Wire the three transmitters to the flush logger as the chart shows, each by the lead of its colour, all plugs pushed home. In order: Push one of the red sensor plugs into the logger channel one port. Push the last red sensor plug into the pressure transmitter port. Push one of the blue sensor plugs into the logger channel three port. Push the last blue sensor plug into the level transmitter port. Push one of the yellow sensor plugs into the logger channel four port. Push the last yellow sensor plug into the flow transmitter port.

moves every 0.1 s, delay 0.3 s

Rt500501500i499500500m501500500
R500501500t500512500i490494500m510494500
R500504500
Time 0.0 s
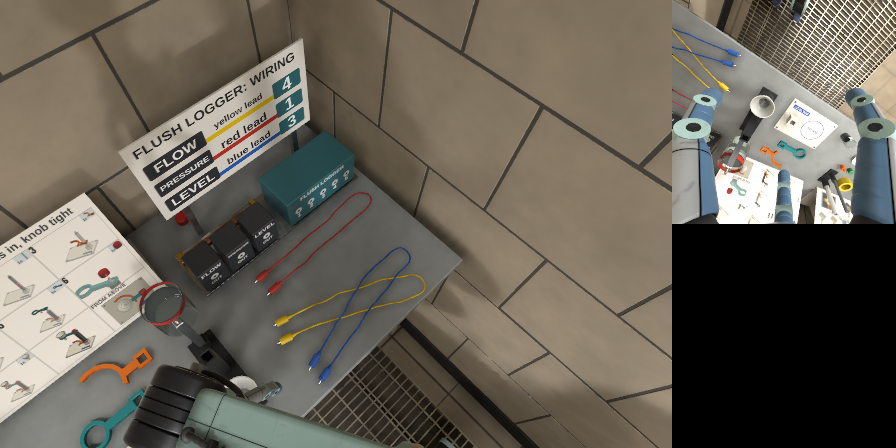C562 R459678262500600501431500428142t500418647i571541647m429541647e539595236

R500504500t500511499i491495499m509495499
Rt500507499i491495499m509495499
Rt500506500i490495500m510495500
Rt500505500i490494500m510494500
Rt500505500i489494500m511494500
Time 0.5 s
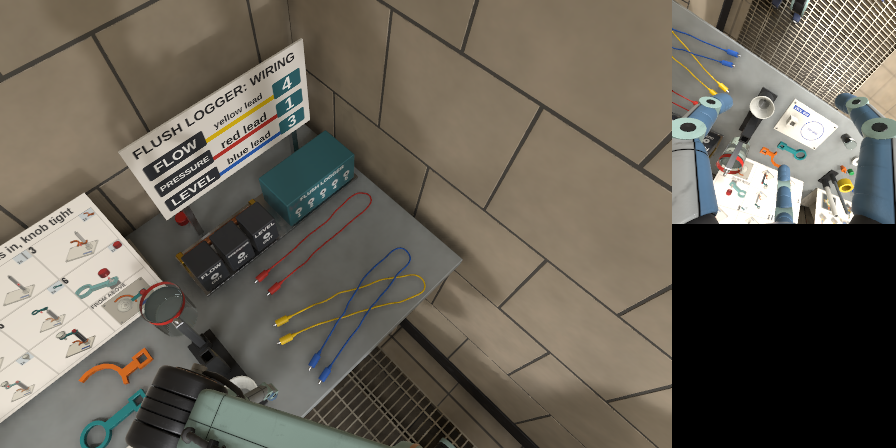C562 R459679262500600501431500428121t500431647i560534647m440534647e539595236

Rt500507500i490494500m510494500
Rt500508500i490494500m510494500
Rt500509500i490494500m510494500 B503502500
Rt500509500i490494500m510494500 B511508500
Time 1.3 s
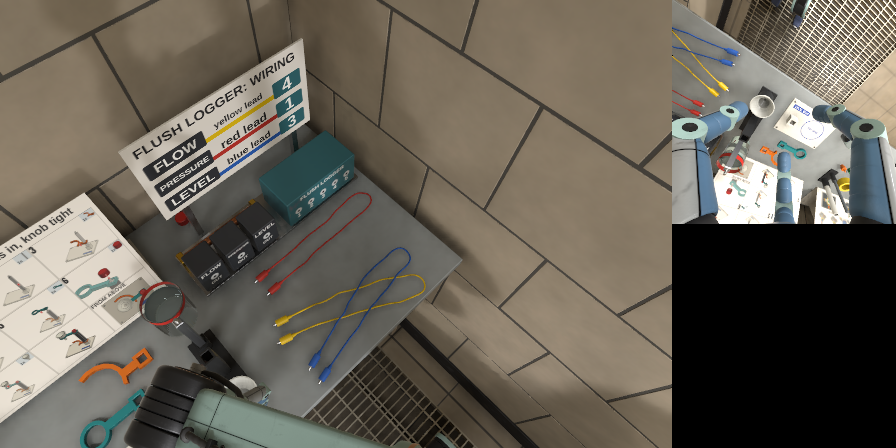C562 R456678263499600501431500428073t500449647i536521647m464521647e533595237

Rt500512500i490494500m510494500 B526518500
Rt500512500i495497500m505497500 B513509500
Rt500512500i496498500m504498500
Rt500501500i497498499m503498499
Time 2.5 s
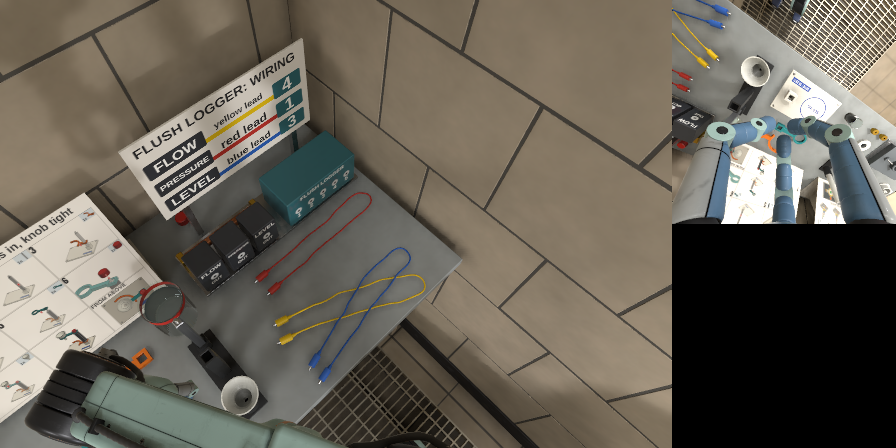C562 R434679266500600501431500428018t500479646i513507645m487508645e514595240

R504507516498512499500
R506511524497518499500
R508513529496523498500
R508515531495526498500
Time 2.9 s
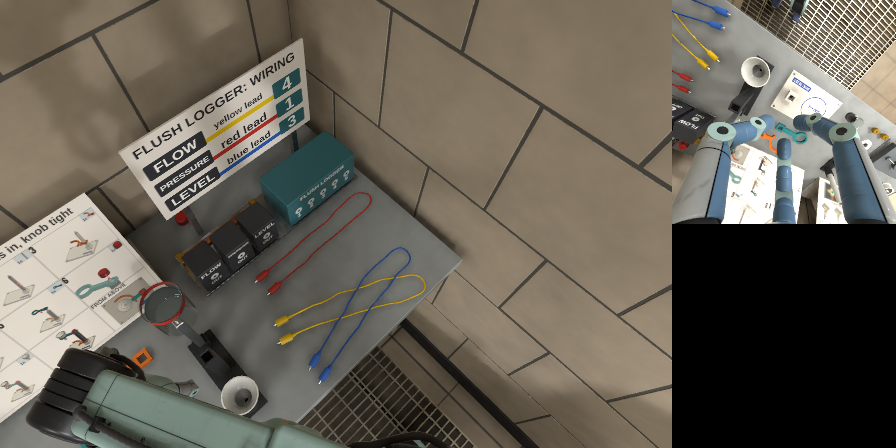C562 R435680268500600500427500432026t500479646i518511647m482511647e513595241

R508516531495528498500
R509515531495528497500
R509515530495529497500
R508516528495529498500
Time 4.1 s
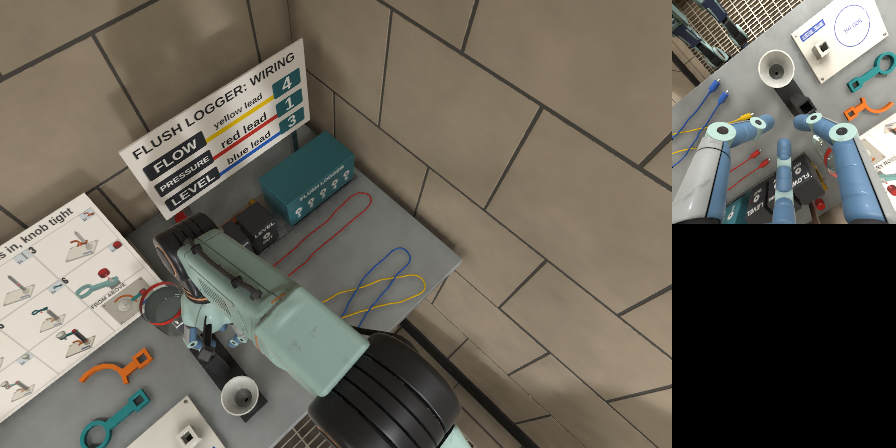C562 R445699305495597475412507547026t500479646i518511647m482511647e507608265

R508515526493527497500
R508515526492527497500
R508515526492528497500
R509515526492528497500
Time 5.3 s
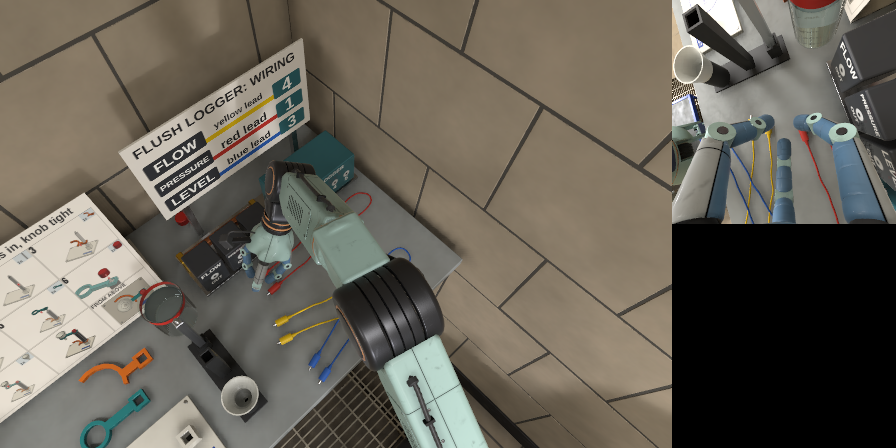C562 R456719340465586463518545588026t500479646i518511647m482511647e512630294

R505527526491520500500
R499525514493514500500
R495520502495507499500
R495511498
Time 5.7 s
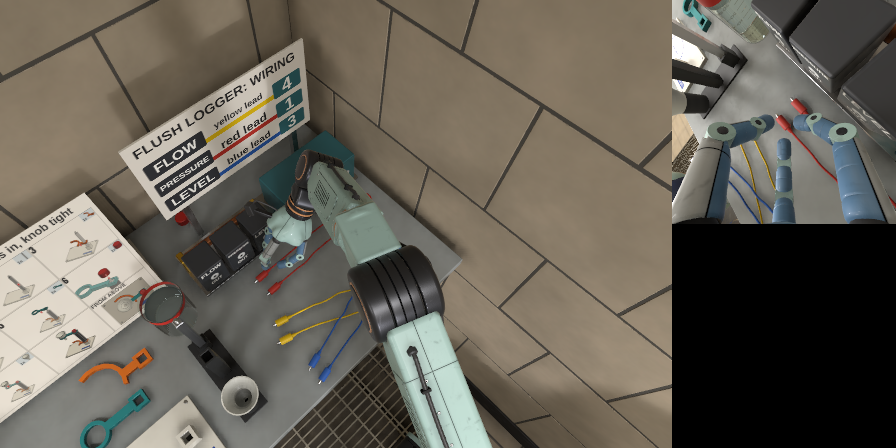C562 R460729354454582465549556567026t500479646i518511647m482511647e516644303

hold
hold
hold
R495504495
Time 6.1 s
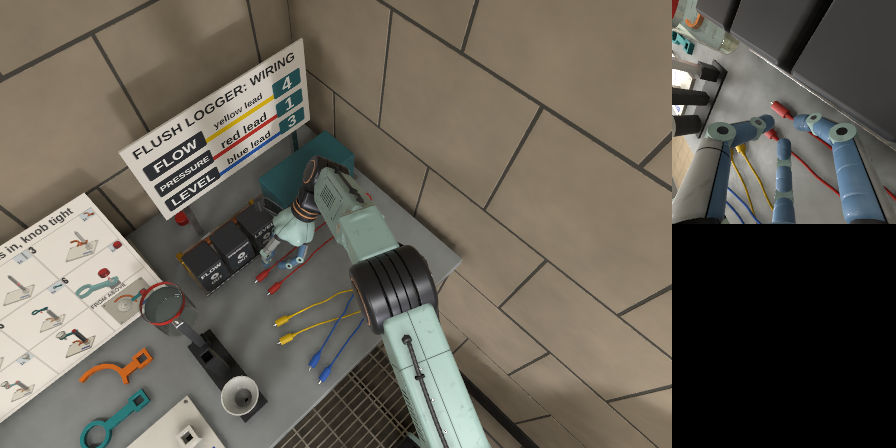C562 R458737356451580465556560557026t500479646i518511647m482511647e515648305

R489508490
R488511489500501501500
R490512491
R492512493
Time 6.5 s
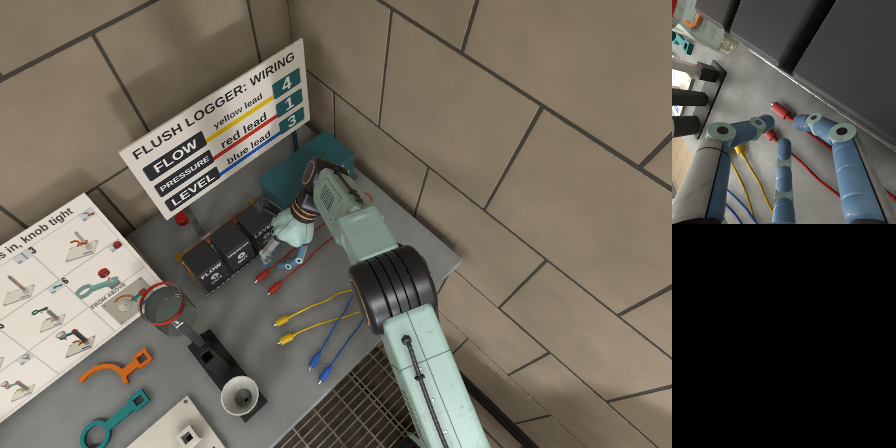C562 R457738355451580465556560558026t500479646i518511647m482511647e514648304

R494510495
R497509497
R499507499500500499500
hold
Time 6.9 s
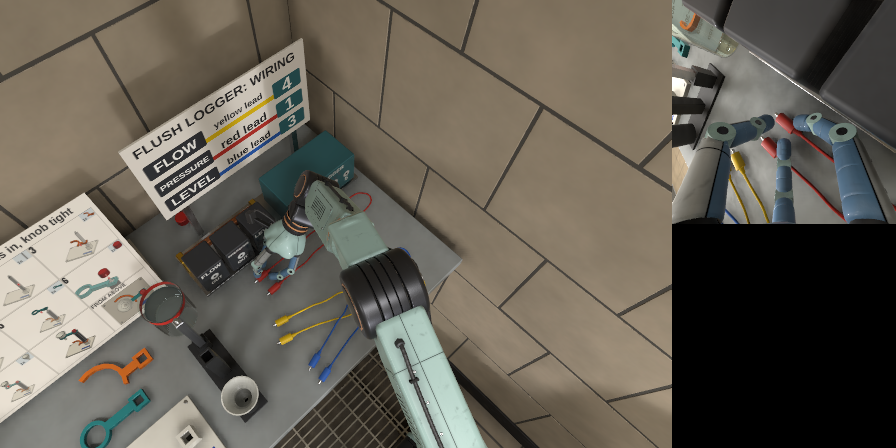C562 R452743351450579465555560557026t500479646i518511647m482511647e511649304

hold
Rm498504501
Rm498505502
Rt500505500i496498500m503501501
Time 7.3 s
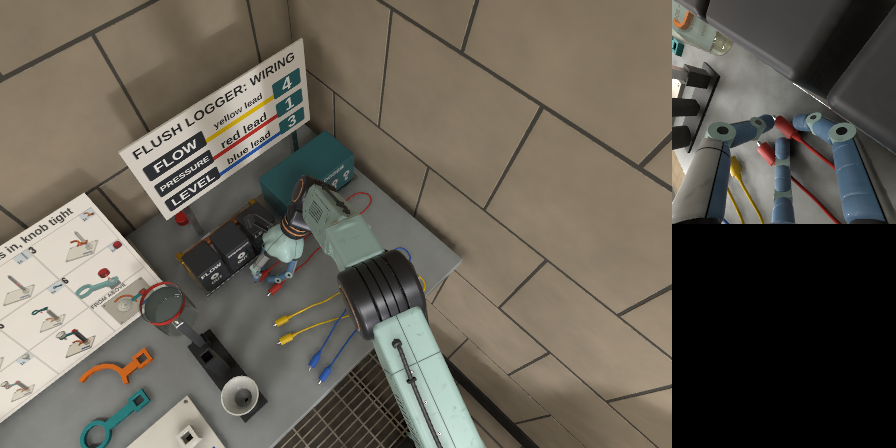C562 R452744351451580465556560557024t500479646i518510647m483508646e511650304

hold
Rt500505500i495498500m503500501
Rt500505500i495498500m503500501
Rt500501500i499500500m500502501
Rt500503498i495498497m504500498
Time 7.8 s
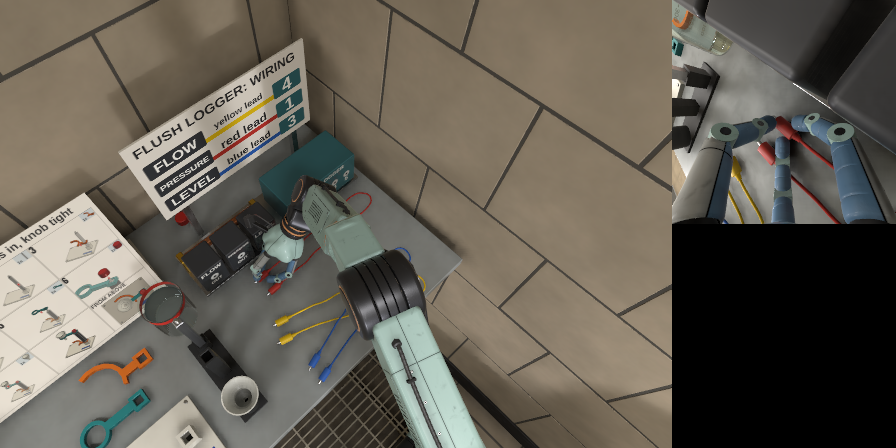C562 R452745351451580465556560557018t500483646i515508647m485507646e511650304

Rt500505497i491496495m508498496
hold
R500499500t500503498i492497496m507498497
R501492500
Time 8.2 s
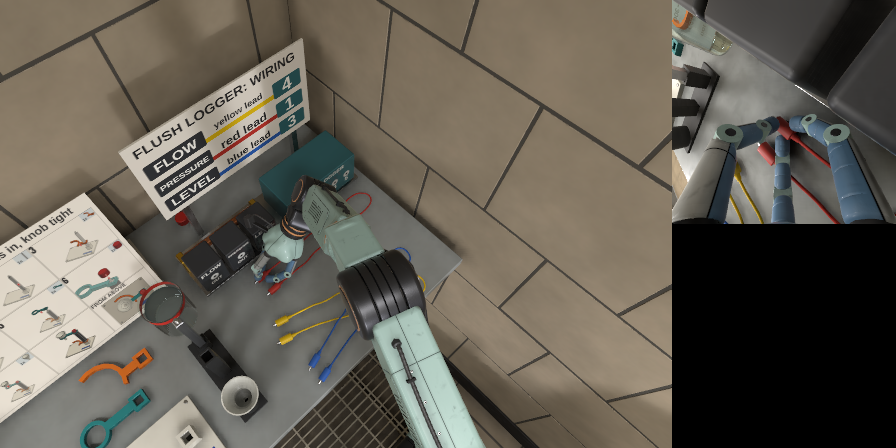C562 R452745351451580465556560557014t500486646i514507646m486506646e511650304

R502485501501501501500
R505479503501505503500m508498496
R508478504499510504500t500500501
R512480507497517506500m508499497
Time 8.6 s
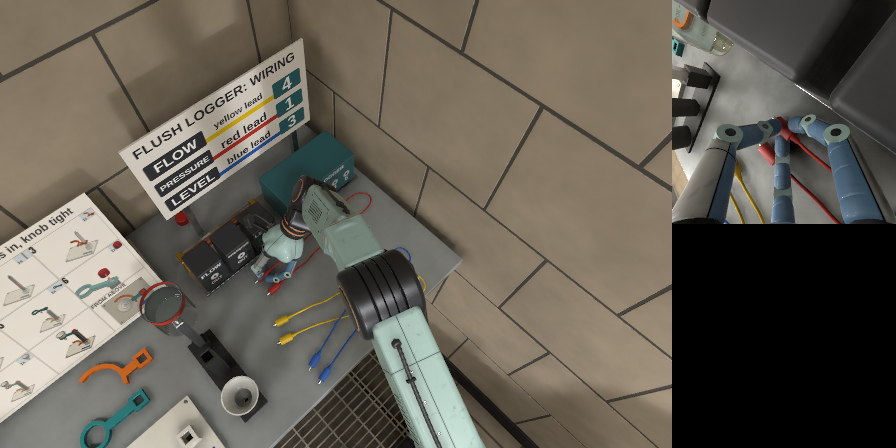C562 R452743351450580465556560557011t500488644i513507646m486505645e512647303

R515484509495521507500
R518488511494524508500i492498497
R519493511494526507500
R520496511493528506500i492499497
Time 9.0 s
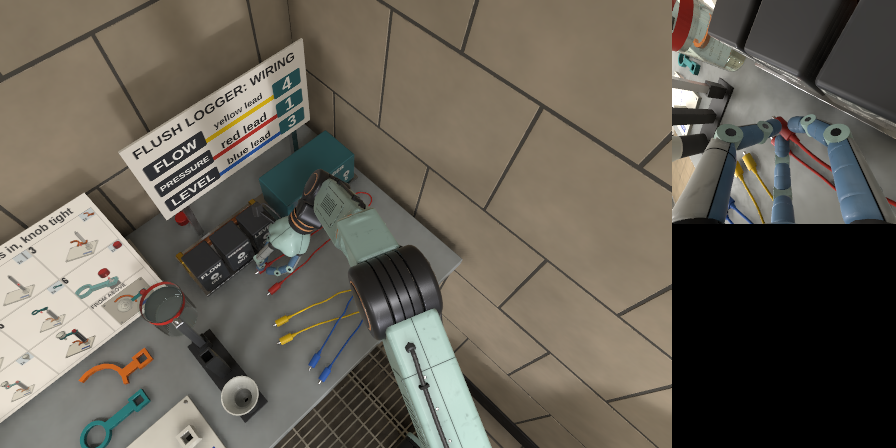C562 R456734353438575475561566544011t500488645i513506646m487505645e518637301

R520499510493528506500
R519500511494528505500m509500496
R519500511494528504500
R520501511494528503500
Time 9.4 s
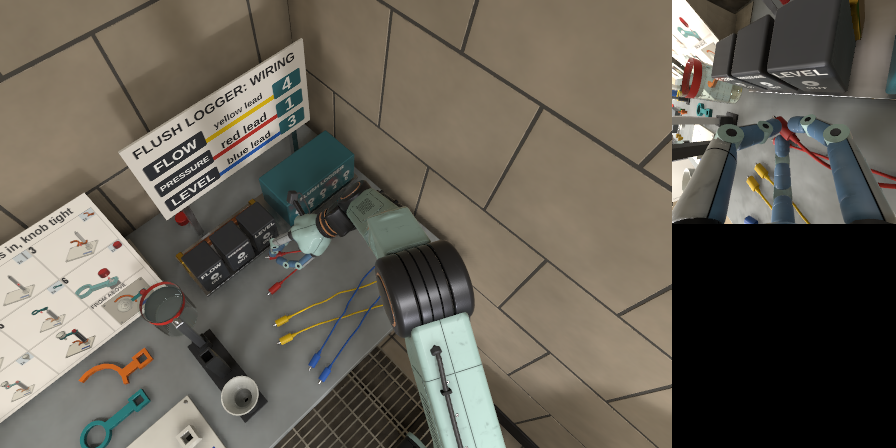C562 R464730359425566496565575511011t500488645i513506646m487505645e525630299

R520501512494528502500i491499496
R520501514494528502500
R520501516494528502500
R517503519496525502500
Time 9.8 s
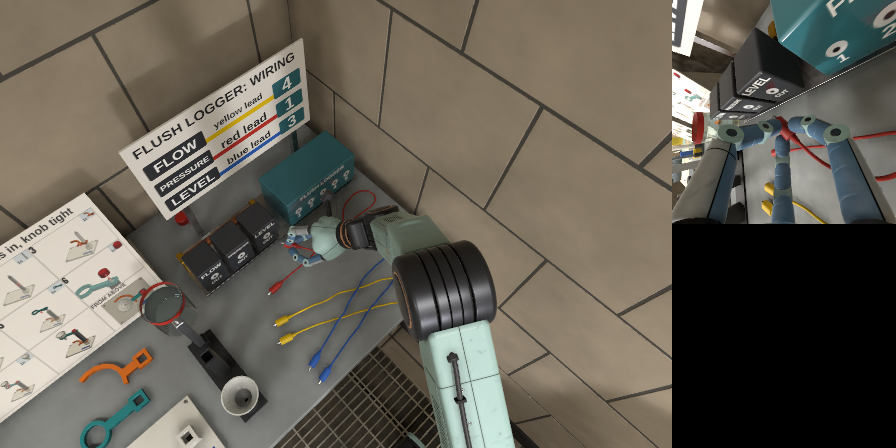C562 R472731364424562522557579477011t500488645i513507646m487505645e528624296

R511504522497521501500t500502499i493497497m507498498
R501505522499514501500
R493505518501506501500
R493503510t500501499m507499496
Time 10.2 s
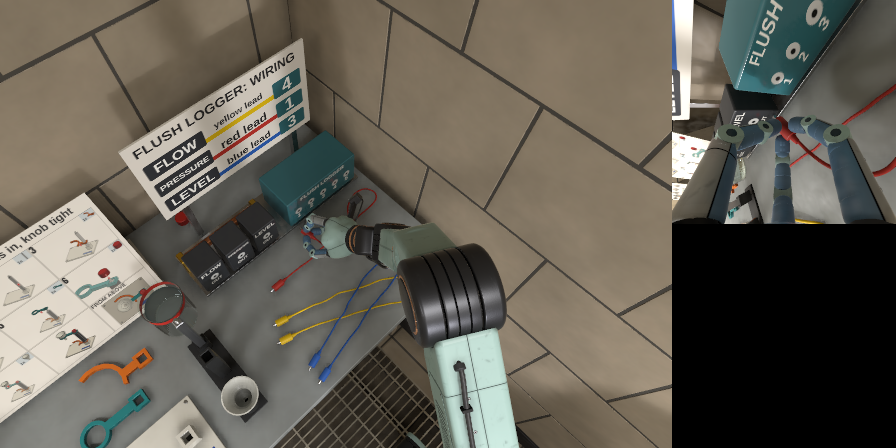C562 R481732373436562546540578451011t500488645i513507646m487505645e527623294

R497501503501501500500
R500499501i492498496
hold
hold
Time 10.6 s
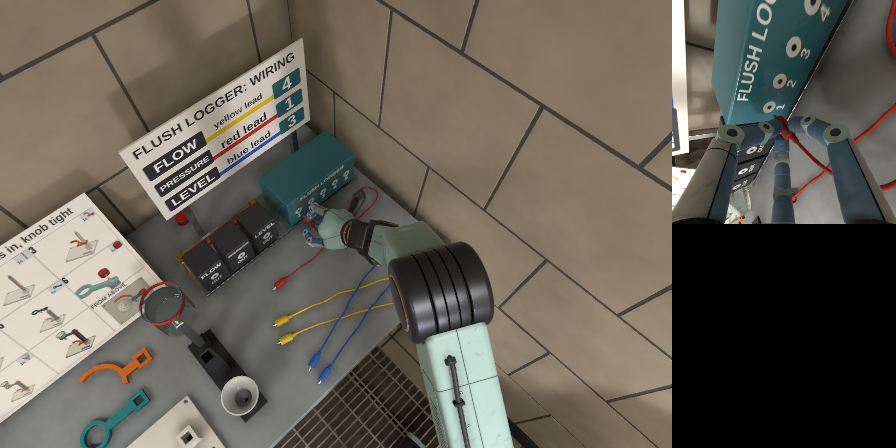C562 R479733379440561551534578447010t500489644i513506646m487505645e525626296

hold
R497500502497501497500t500503498i489496494m511497495
R495499504494502495500t500504498i488495493m513497494
R495499505496502496500
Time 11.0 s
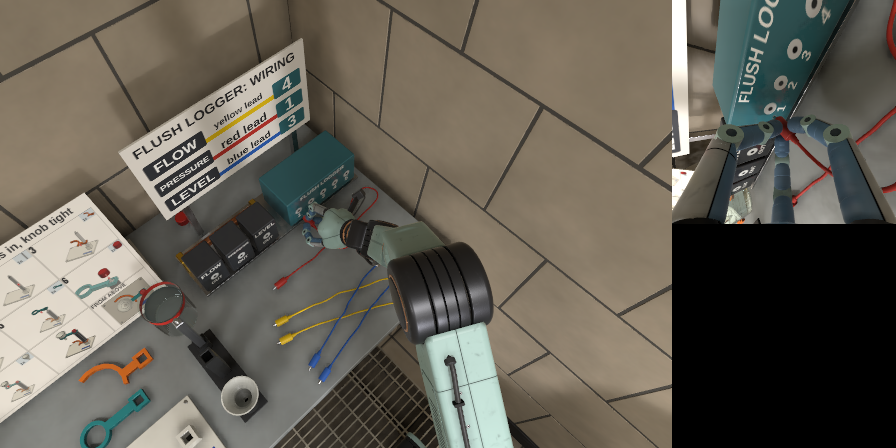C562 R479733379440561552534578447010t500489644i513506646m486505645e525626296

R496499505i487496494
R496500504t500502499m513497494
R496500504
R496500505
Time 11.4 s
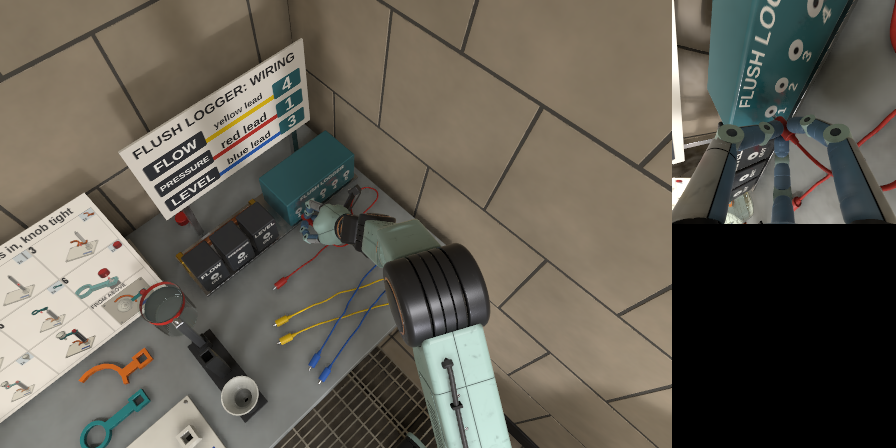C562 R478733381444567550536573443009t500491643i513505645m487504645e524625295

R496500504
R497500503t500501500
Ri487496493m514498494
hold
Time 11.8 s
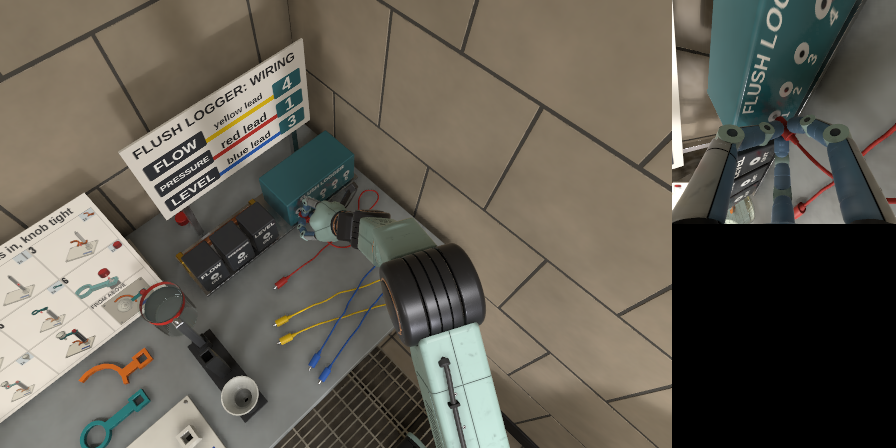C562 R476733383444567550536573442008t500491643i512506645m487504645e523626296

Ri486496493
Rt500502499i484494491m516496492
Rt500505497i480492487m520493488
Rt500506497i479491487m521493487
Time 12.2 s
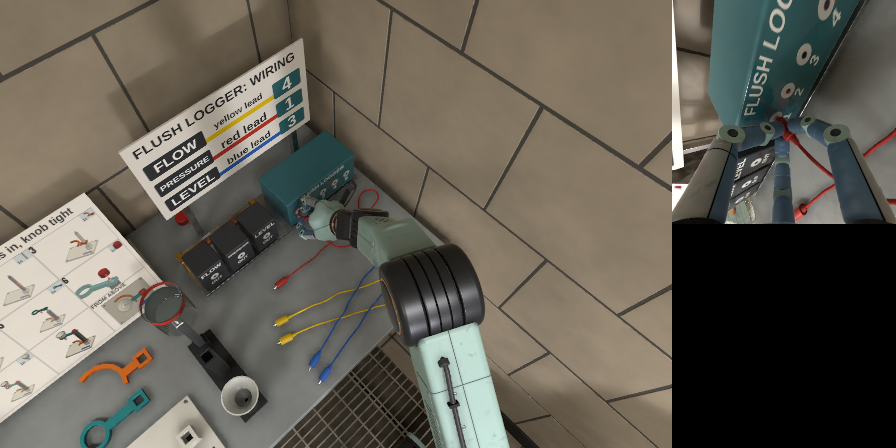C562 R476733383445567550536573442008t500492643i512507645m487505645e523626296

R498500502
Rt500505498m522494488
R498500503t500504498i479492487
R497500503
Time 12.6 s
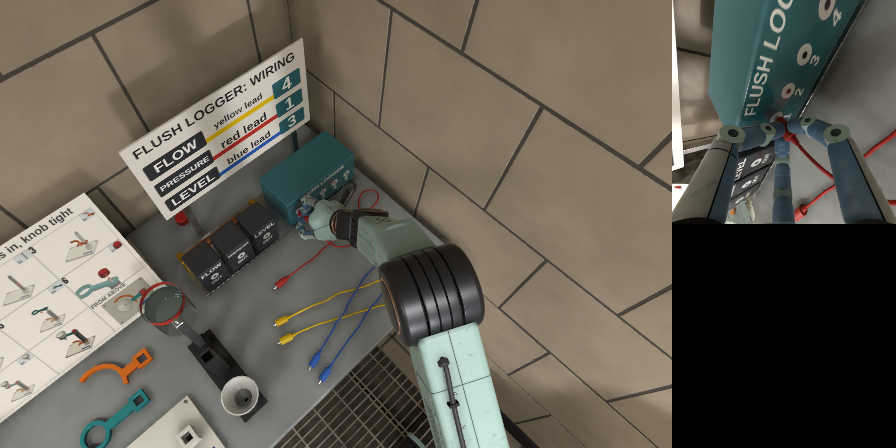C562 R476733383444567550536573442007t500493642i512506645m487505644e523626296

R497501503i478492487m522494487
R496501504
hold
R496501504i479493488m521494488
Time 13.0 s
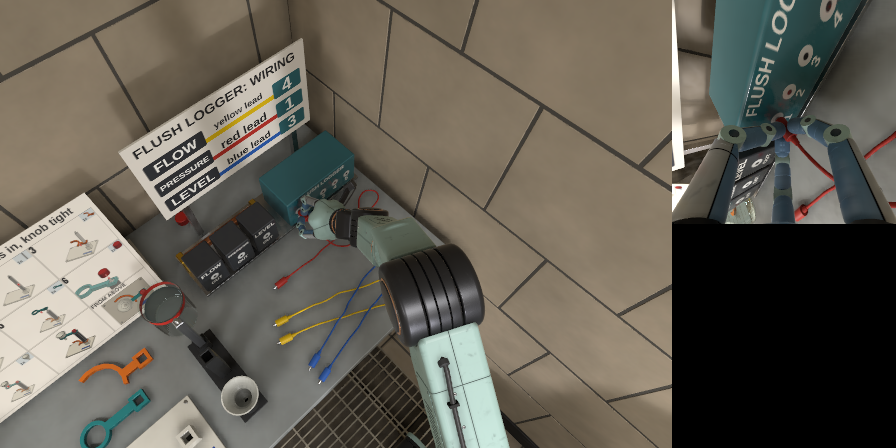C562 R476733383445567550536573442006t500493642i512506645m487505644e523627296

R495501505t500503499
R495501505m522494488
R495501504t500502499
R496501504500501500500i478492487
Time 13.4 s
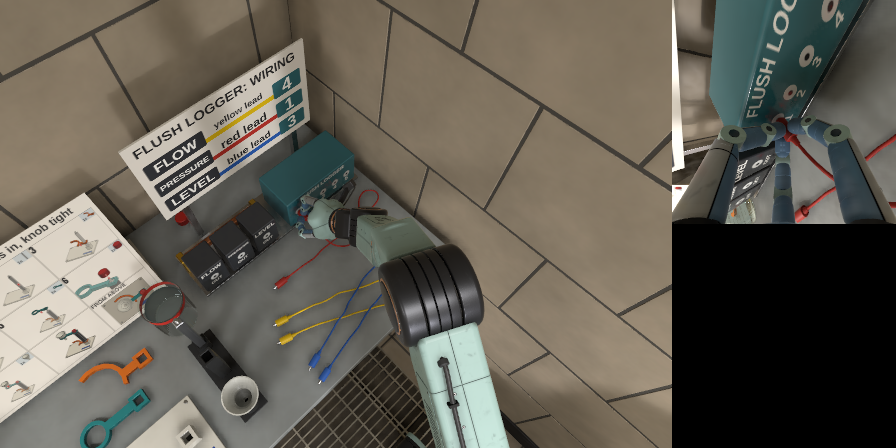C562 R475733384445567550537573442006t500494642i512507645m487505644e523627296

R496501504i478493487
Rm522494487
hold
hold
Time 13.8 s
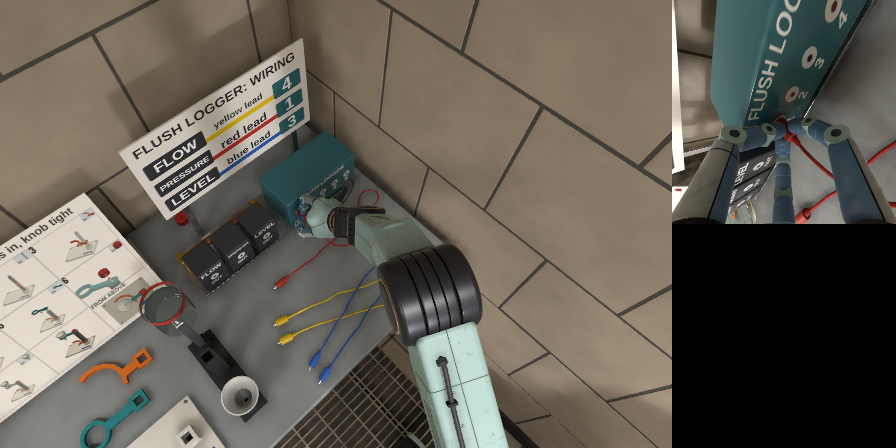C562 R475733384445567550536573442007t500494642i512507645m488506644e522627296

R499500501t500501500i488496495m512497495
R501500499t500499500i499500500m500499500
R502499497t500498500i502501500m498501500
R504497495t500496500i503502500m497502500
R507491490t500496500i502502499
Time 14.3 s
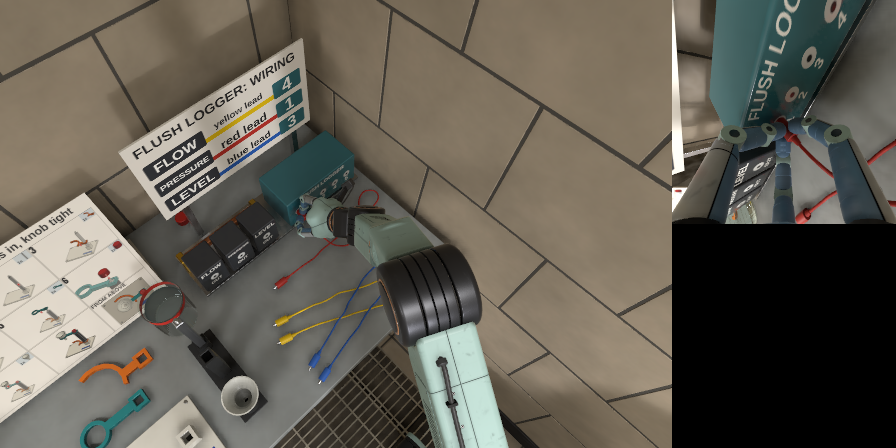C562 R475733384445567550536573442007t500494642i513507646m487506645e523627296

R509485485500499500500
R508486481501491501500t500494502i501501500m499501501
R506491479502482501500t500493503i502501501m499502501
R502496481503477502500t500492503m498502501
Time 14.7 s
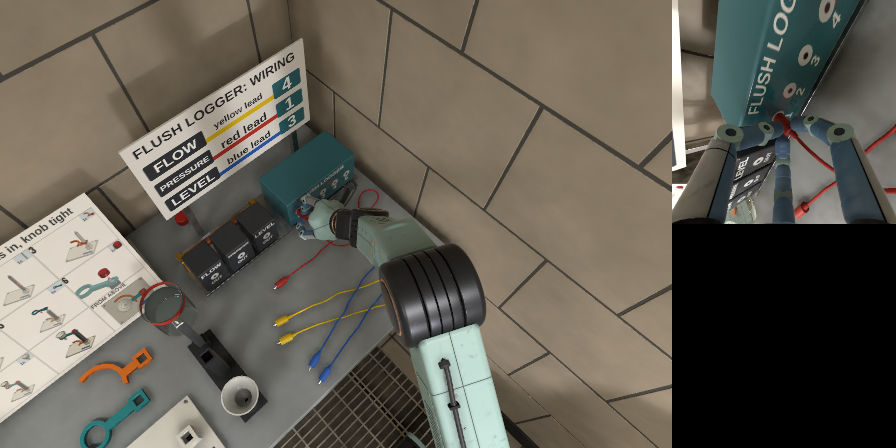C562 R477730381445567550536573442014t500490642i516509645m484507645e524622293

R499499483503474503500t500494502i502501501m498502501
R497502485503472503500
R496504486503472503500t500498501
R495505487503472503500
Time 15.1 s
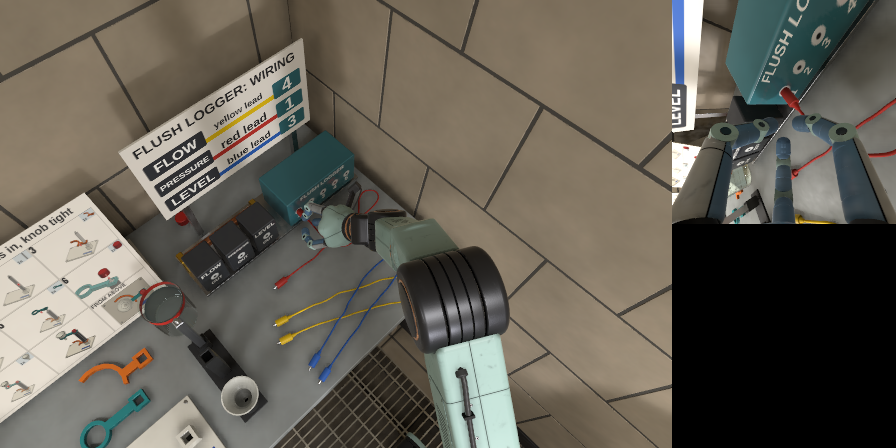C562 R479726372432564536548576457022t500482645i517510646m483509646e529621294

R494505488503472503500
R495506489503472502500
R495506490503473502500
R494506490503473501500
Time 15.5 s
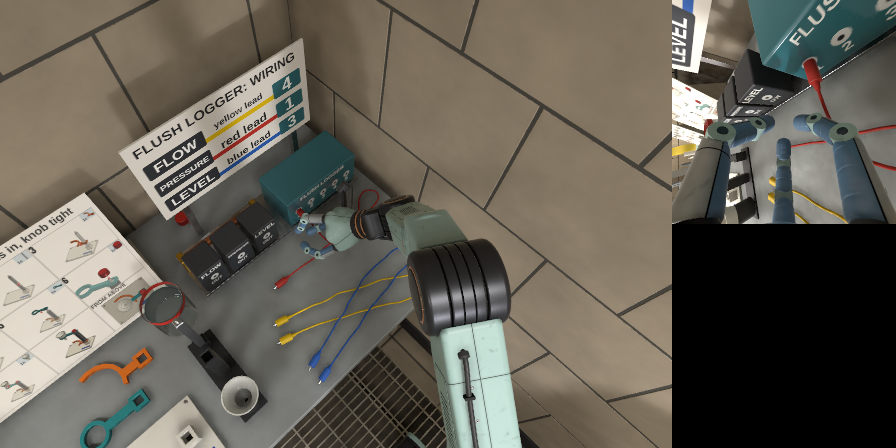C562 R476727365420560508558579483026t500479646i518510646m482510646e532630300

R493506490504473500500
R493507490504474500500
R492508491503474499500
R492509492503476498500
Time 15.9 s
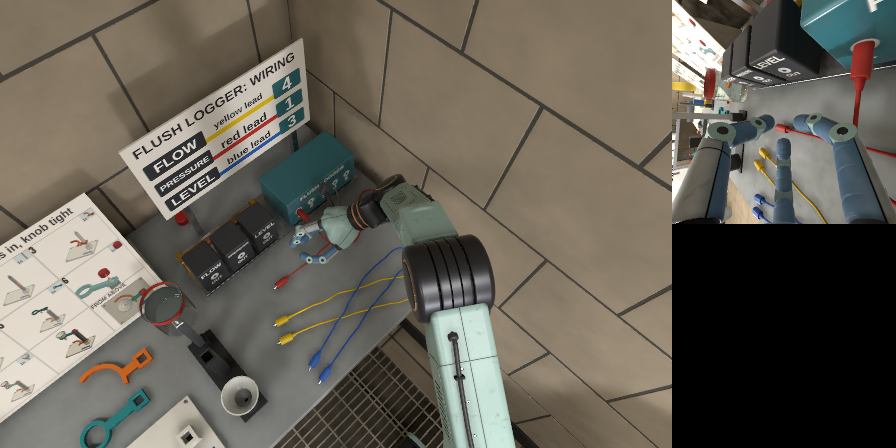C562 R474730360423560478558580512026t500479646i518511646m482510646e530641307

R492509492503480498500
R493508493501486499500
R494507495500491499500
R497505497
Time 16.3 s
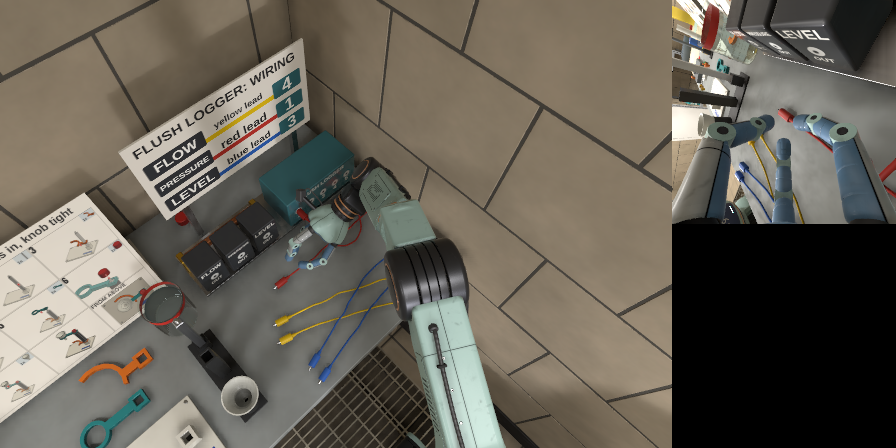C562 R471734355437563454551578537026t500479646i518511646m482510646e525653310

hold
R500500500500500500500
hold
hold
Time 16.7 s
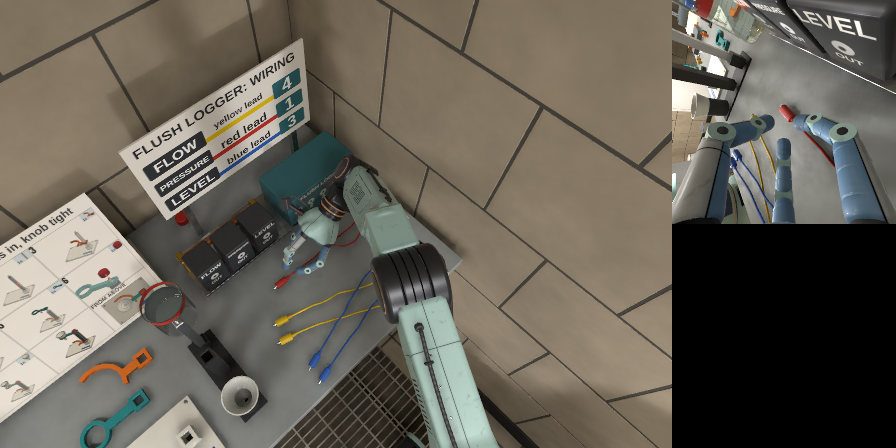C562 R470736353444564448547577543026t500479646i518511646m482510646e523657311

R495504495
R490508490
R488511488501501500500
R490512490
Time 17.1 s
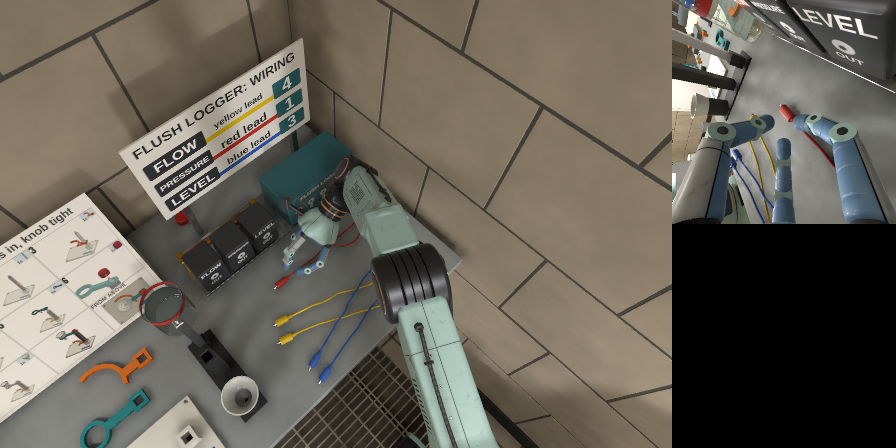C562 R469737353444564448547577543026t500479646i518511646m482510646e522657311

R493512492
R496511495
R497509497
R498507499
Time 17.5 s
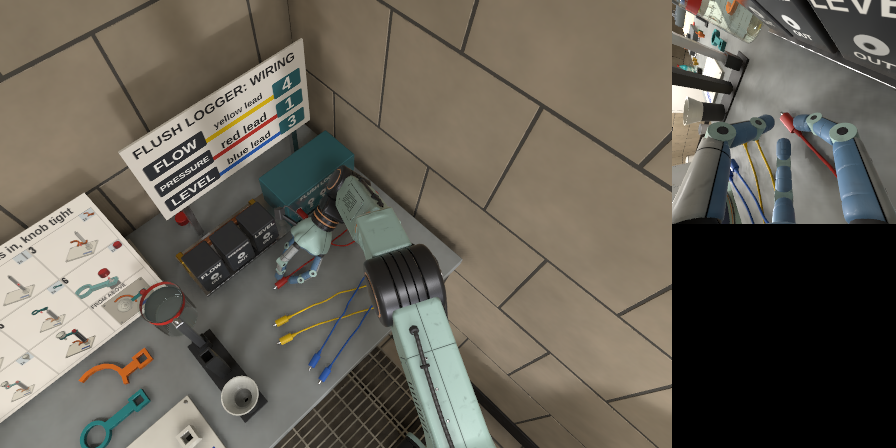C562 R465741348443564449547576544026t500479646i518511646m482510646e519656309

hold
R500502500m500502501
Ri501503501m500503501
Rm499504501
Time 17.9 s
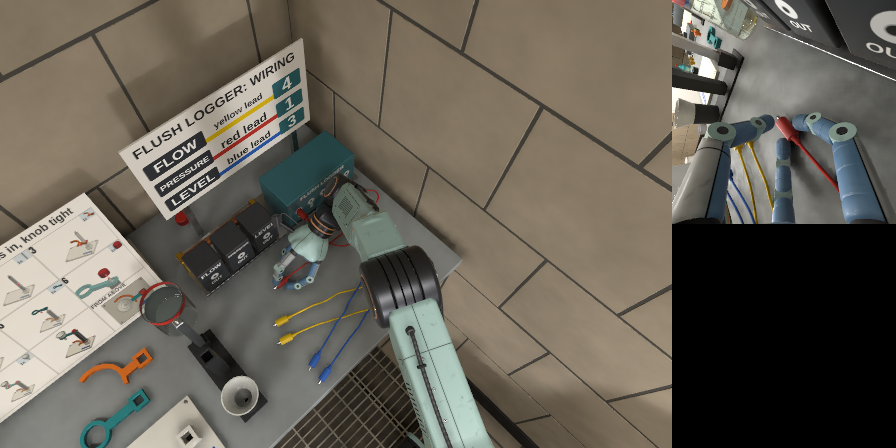C562 R464745347443564449547576544025t500479646i518509646m482508646e519657310

Rt500505500i497501501m504501501
Ri496500501m504500501
Rm505500500
Rt500505500i495499500m505499500
Rt500501500i499501500m502501500
Rt500503499i495499498m505499498
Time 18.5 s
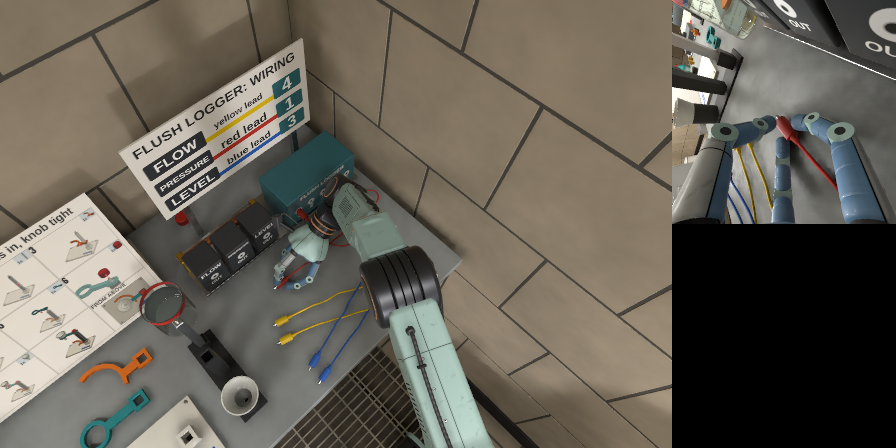C562 R464745347444565449548576544018t500483646i516507646m485507647e519657310

Rt500504497i492497495m509497495
hold
Rt500504498i491497496m509497496
hold
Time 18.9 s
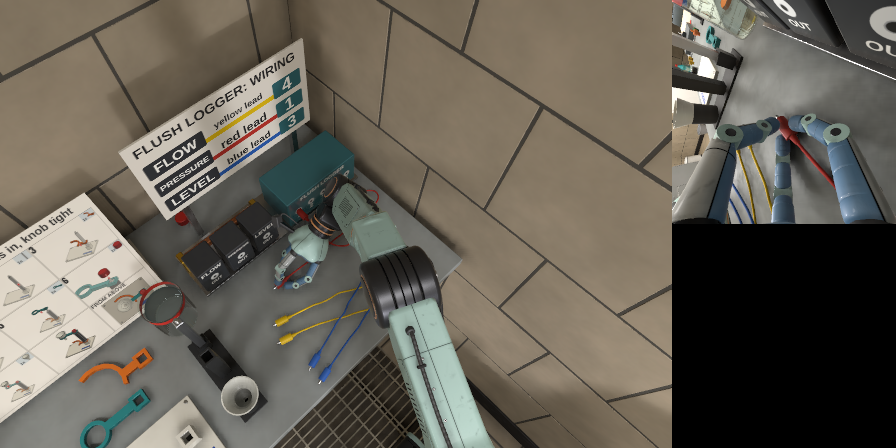C562 R464745347444565449548576544013t500486646i514506646m487506646e519657310

R500498500t500502500
R500491500
R500485500501501501500m509497496
R500483499500505502500i491498496
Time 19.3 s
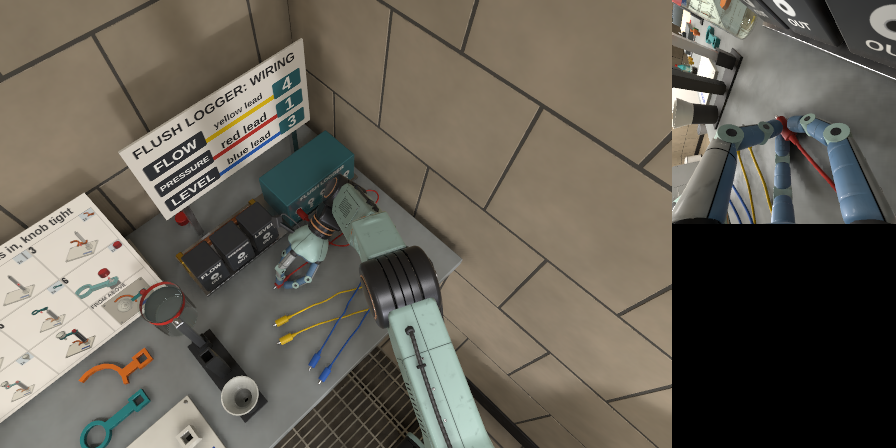C562 R464745347444565449548576544010t500490644i514505646m487505646e519657310

R499484499497510504500
R499487498495516505500m509498496
R500490498494521506500
R500491498493525506500i490498496
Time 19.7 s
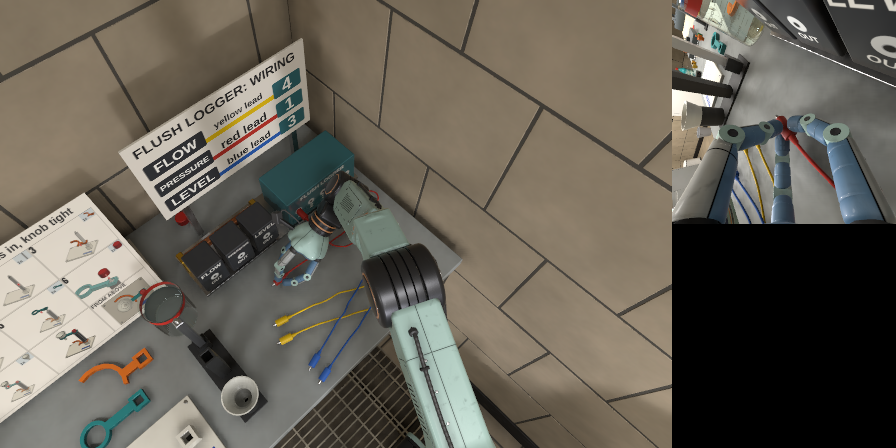C562 R463739347439563452548578541010t500490644i514505646m487505646e520650308

R498491497492527505500
R497491496491528503500
R496493496492528502500
R494494495492528501500
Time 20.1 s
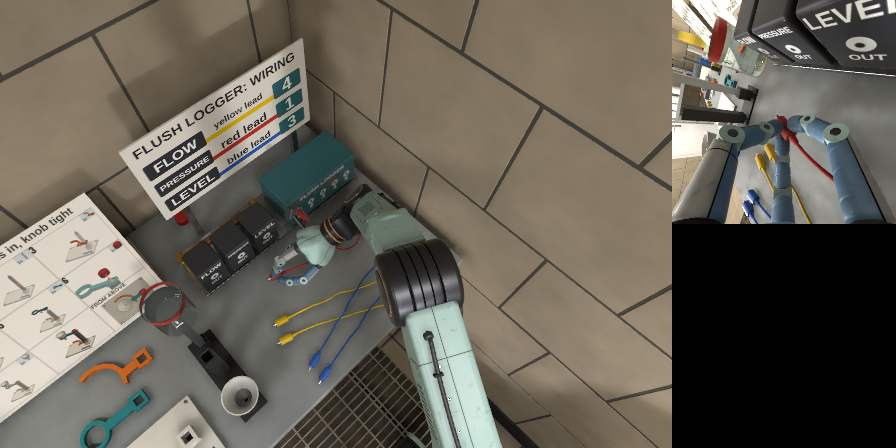C562 R462734347421553470550585516009t500490644i514505646m487505646e524639304

R492496494492528499500m510498496
R489498494493527497500
R488500495493528496500
R487501497493528496500m510499496
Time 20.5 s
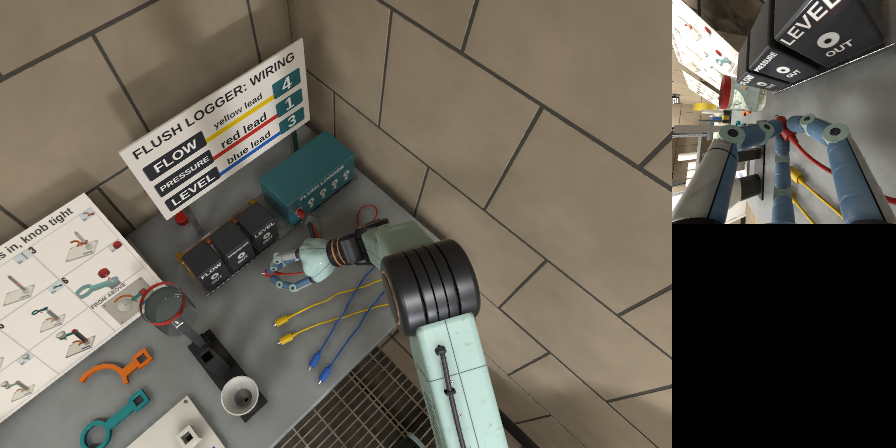C562 R460731345413548500548586483009t500490644i514505646m487505646e523627296

R485501499493528496500i490499496
R485502502493525496500
R486503505494521497500
R487504509497513499500
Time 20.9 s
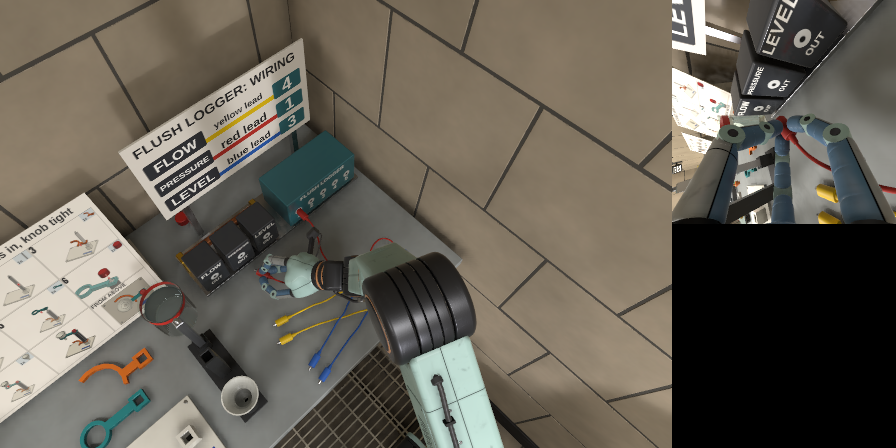C562 R454731345422554530539581455009t500490644i514505646m488505646e515620287

R488504510499507500500
R493502507
hold
hold
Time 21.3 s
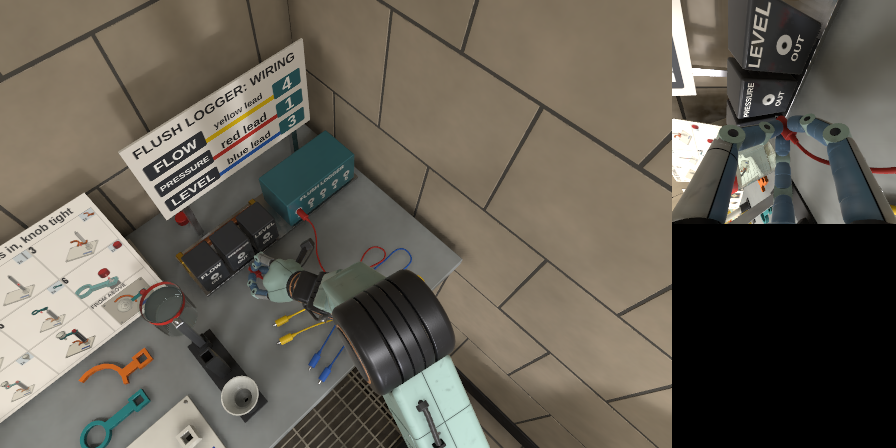C562 R449733348433559545527576440009t500490644i514505646m488505646e509620283

hold
R498501502502501501500t500502499i488498495m511498495
R496501505503503503500t500504498i485496493m514496493
R495501506i484496492m515496492
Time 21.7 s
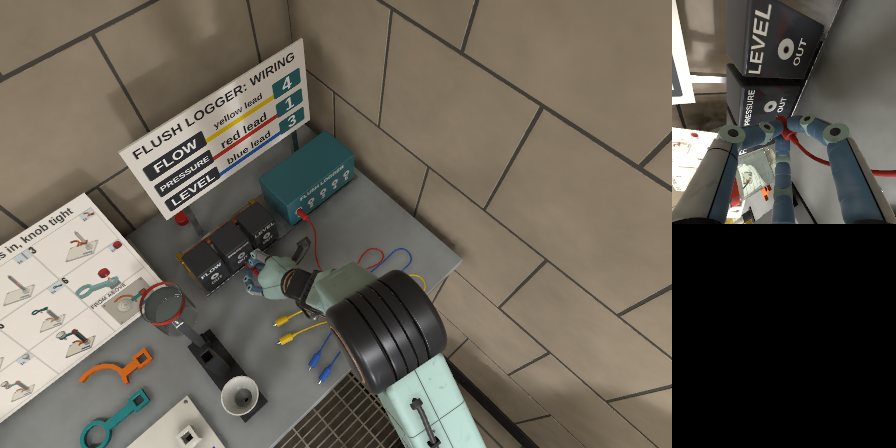C562 R448733349434559546526576440009t500490644i514505646m488505646e509620283

R495500506t500504498
R495500505
R496500505
R496500505
